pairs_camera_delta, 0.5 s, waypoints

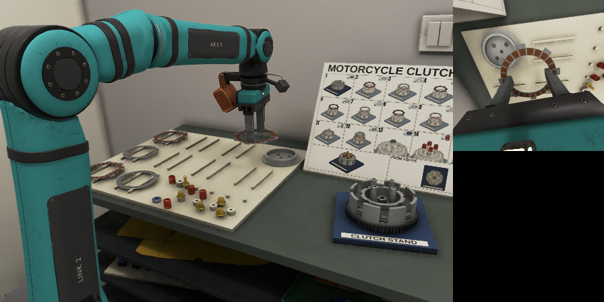R 78 -50 1040, 6 93 37, -42 36 -83, 65. Camera 1312, -6 -93 -37

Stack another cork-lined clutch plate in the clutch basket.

position x=+96 y=+35 z=-117 rotation rx=-0.3 ry=-4.0 rz=-1.7 grip=+3
